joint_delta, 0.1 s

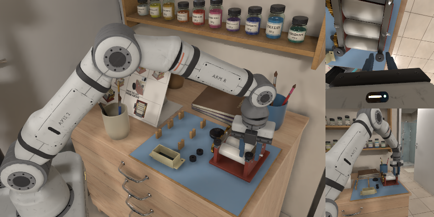R joints 7 40 81 0 60 124, 677 -81 113, 0 0 -100, 76 -66 0, 32. Torso joints 356. Camera 295 -613 722, 19 80 -57, 96 -27 -7

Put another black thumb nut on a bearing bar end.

R500497500500503500506
